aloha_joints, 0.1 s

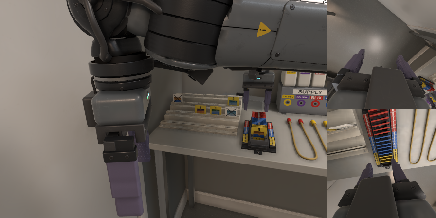R joints 54 66 -113 126 -45 -42 -114, 191 -284 127, 0 1 -100, -93 36 0, 56. L joints 20 -5 1 85 -17 -106 17, 539 199 221, 0 0 -100, 0 -100 0, 94. Torso joints 785. Base. Camera 487 438 397, 4 -94 -34, -100 -2 -6
[0.352, -0.080, 0.019, 1.492, -0.291, -1.855, 0.290, 1.00, 0.934, 1.158, -1.973, 2.202, -0.784, -0.736, -1.996, 0.59, 0.785, 0.000, 0.000, 0.000]

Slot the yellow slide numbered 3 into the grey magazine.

[0.352, -0.079, 0.018, 1.492, -0.291, -1.856, 0.290, 1.00, 0.954, 1.321, -1.966, 2.185, -0.725, -0.634, -2.174, 0.59, 0.785, 0.000, 0.000, 0.000]
